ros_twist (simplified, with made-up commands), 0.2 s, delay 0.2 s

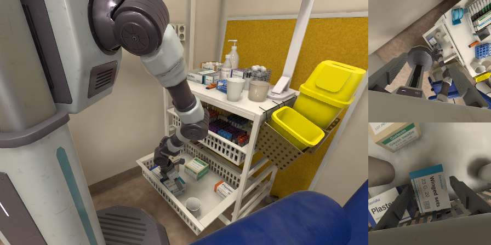R 366 -221 318, 24 -25 -94, -73 -69 0, 93. L 499 -54 1145, 0 0 -100, 0 -100 0, 104. Camera -340 -365 1064, 88 13 -46, 16 -99 2

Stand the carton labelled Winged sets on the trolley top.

right_twist: {linear: {x: 0.004, y: 0.001, z: -0.006}, angular: {x: 0.00, y: 0.00, z: 0.00}}
right_gripper: {position: 0.093}
left_twist: {linear: {x: 0.000, y: 0.000, z: 0.000}, angular: {x: 0.00, y: 0.00, z: 0.00}}
left_gripper: {position: 0.104}
